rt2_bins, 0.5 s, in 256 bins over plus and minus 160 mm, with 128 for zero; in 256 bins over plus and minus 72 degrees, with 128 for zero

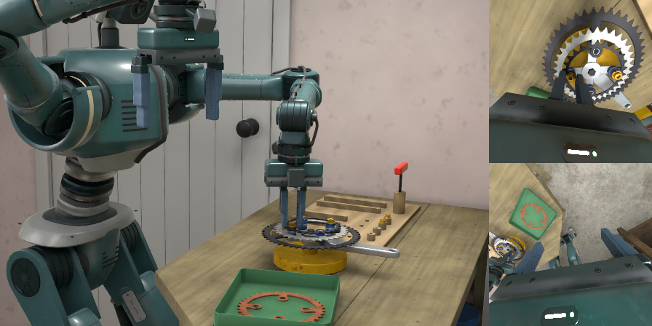R 436 -400 1206, 0 1 -100, -39 -92 0, 110. L 448 19 947, 0 0 -100, 87 49 0, 20. Base. Camera 945 -1261 1339, -42 89 -20, 90 43 1

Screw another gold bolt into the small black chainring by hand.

0 128 128 128 128 128 128 0 131 137 138 128 128 137 209 128 128 128
